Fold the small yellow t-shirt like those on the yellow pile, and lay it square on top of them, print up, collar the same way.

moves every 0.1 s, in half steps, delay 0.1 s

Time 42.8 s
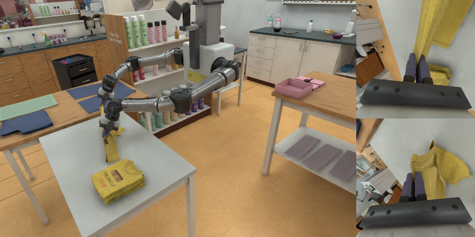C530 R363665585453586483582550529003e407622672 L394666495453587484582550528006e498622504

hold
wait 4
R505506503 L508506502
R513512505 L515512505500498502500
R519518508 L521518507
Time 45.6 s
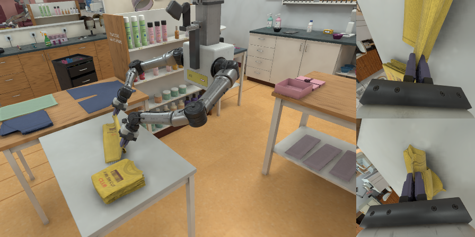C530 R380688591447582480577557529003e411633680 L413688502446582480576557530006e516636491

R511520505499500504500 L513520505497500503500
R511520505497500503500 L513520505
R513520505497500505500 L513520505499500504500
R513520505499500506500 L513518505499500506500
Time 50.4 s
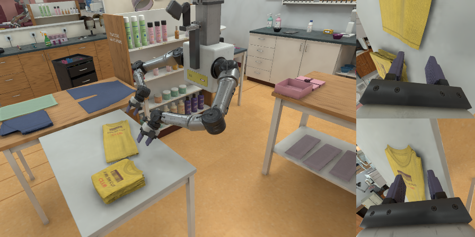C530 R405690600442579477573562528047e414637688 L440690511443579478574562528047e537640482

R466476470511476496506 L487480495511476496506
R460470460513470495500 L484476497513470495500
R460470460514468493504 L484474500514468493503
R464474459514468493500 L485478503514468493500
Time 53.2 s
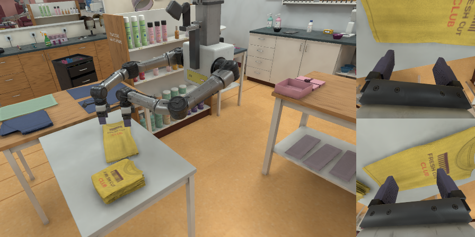C530 R377673547497600494479505598082e412619624 L415673541497600494479505598083e493639517

R509500459511478496500 L478498554509478496500
R506500475507486497500 L486500536507486497500
R502500490502496500503 L495500515502496498503
R500500502
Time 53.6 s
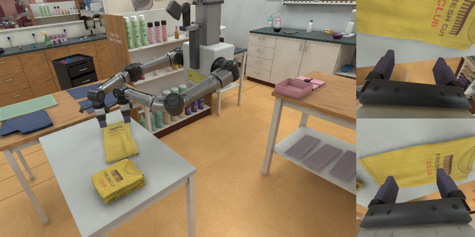C530 R379673539500600501465500594082e419619610 L411673552500600500465500594083e488638526

R500500502500500500500
hold
hold
hold
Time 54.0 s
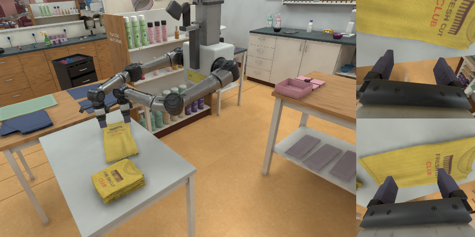C530 R378673540500600501465500594085e419619610 L411673552501600500465500594086e488638526

hold
R500502500 L500502500
R500508500e498504502 L500510498e501504494
R500522500e498518502 L500524498e501518494
R500538500e500536502 L500538500e500536498
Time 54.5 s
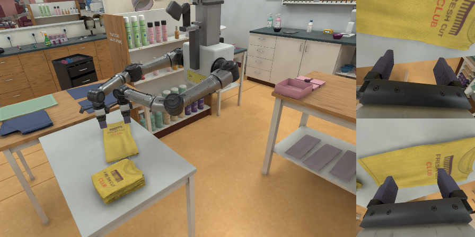C530 R378674540500600501465499594085e419619610 L411674551500600500465500594086e488638526

R500550500e500548500 L502550502e500548502
R500560500e502556498 L500560502e502554502
R500560500e502554500 L500558500e502554500
R500552500e500550500 L500550500e502550500
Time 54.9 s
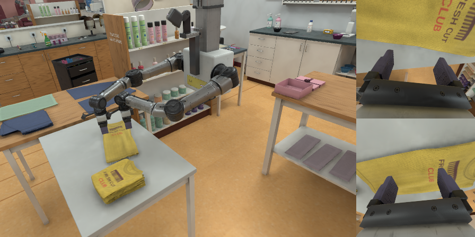C530 R378685540500600501465500594085e419628610 L411685552500600500465500594086e488648526

R500546500e500546502 L500546500e500548498
R500546500e500548502 L500546500e500548498
R500542500e500546502 L500542500e500544498
R500530500e497536503 L500530500e498536498
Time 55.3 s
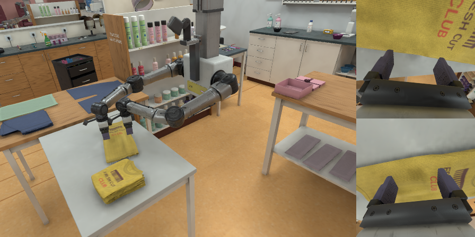C530 R378695540500600501465500594085e419639610 L411695552500600500465500594086e488658526

Le500520500
hold
hold
hold
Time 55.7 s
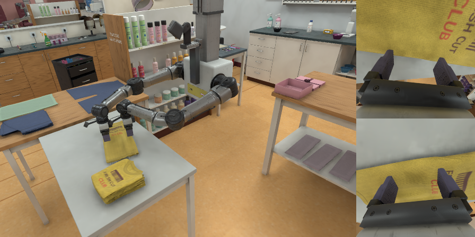C530 R378698540500600501465500594085e419643610 L411697552500600500465500594086e488662526

hold
R500512500 L500510500
R498520500 L500520502
R498524502 L500524502
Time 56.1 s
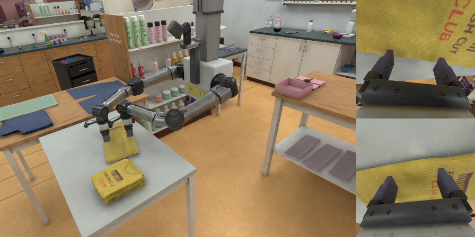C530 R378699540500600501465500594085e419643610 L411699552500600500465500594086e488663526

R498522502498500502500 L500524502
R498524502 L500524502
R496522499 L498522502500500502497
R498514500 L498512502
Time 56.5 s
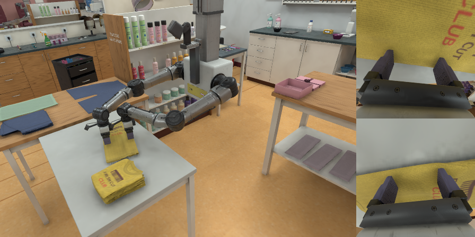C530 R378704540500600500465500594085e419646610 L411704552500600500465500594086e488665527

L500504500
L500500500500500500496
R500500500500500500497
R500500500500500500496 L500500500500500500503
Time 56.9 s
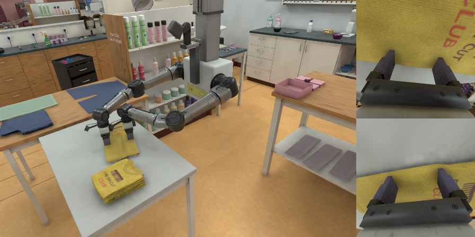C530 R377705540500600500465500594085e420647609 L411705552500600500465500594081e488666527

R500500500500500500509
hold
hold
R500502500 L500502500
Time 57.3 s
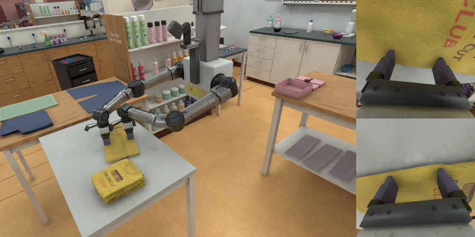C530 R377705540500600500465500594084e420647609 L411705552500600500465500594084e488666527

R500504500 L500506500
R500506500 L500508500
L500510500
R500504500 L500510500
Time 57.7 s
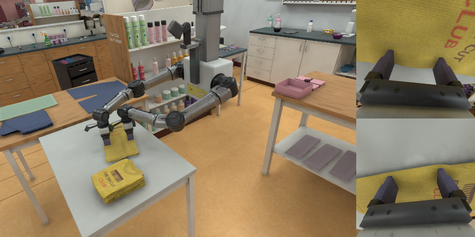C530 R377706540500600500465500594084e420647609 L411706552500600500465500594084e489666527

R500504500
R502506500 L502506500
hold
hold
R500506500
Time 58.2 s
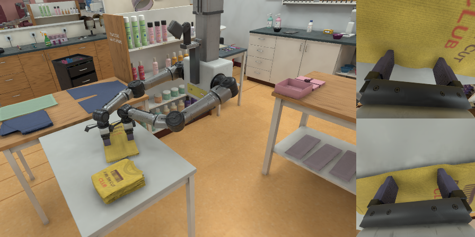C530 R377706540500600500465500594084e420648609 L411706552500600500465500594084e489666527

hold
R502506500 L502508500
hold
hold
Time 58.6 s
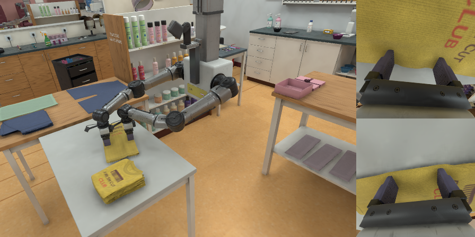C530 R377706540500600500465500594084e420648608 L411706552500600500465500594084e489666527

R502506500500500500490 L502508500500500500490
L502506500
hold
hold
